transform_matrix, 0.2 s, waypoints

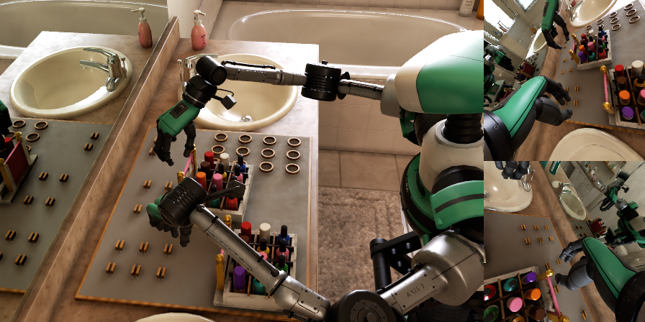R 667 -71 188, 4 3 -100, 74 67 6, 32, tips 15 23 124, 23 71 126, 6 70 125, -10 40 66, -22 39 60. L 600 197 205, 0 -1 -100, -50 87 -1, 14, tips 15 -32 124, 24 -61 125, 6 -61 126, -10 -40 66, -21 -40 59. Base. Camera 391 873 972, 10 -76 -64, -99 -12 -1
right matrix: -0.675 0.736 0.043 0.667 0.737 0.674 0.035 -0.071 -0.003 0.055 -0.998 0.188; gripper: 0.032; thumb: 0.015 0.023 0.124; index: 0.023 0.071 0.126; middle: 0.006 0.070 0.125; ring: -0.010 0.040 0.066; little: -0.022 0.039 0.060
left matrix: -0.866 -0.499 0.003 0.600 -0.499 0.866 -0.006 0.197 0.001 -0.007 -1.000 0.205; gripper: 0.014; thumb: 0.015 -0.032 0.124; index: 0.024 -0.061 0.125; middle: 0.006 -0.061 0.126; ring: -0.010 -0.040 0.066; little: -0.021 -0.040 0.059
base: 0.000 0.000 0.000

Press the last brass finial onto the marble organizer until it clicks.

right matrix: -0.675 0.737 0.043 0.667 0.738 0.674 0.034 -0.071 -0.004 0.055 -0.998 0.214; thumb: 0.014 0.023 0.124; ring: -0.010 0.040 0.065; little: -0.021 0.039 0.059
left matrix: -0.866 -0.499 0.003 0.599 -0.499 0.866 -0.007 0.197 0.001 -0.007 -1.000 0.205; ring: -0.010 -0.040 0.065; little: -0.022 -0.040 0.058
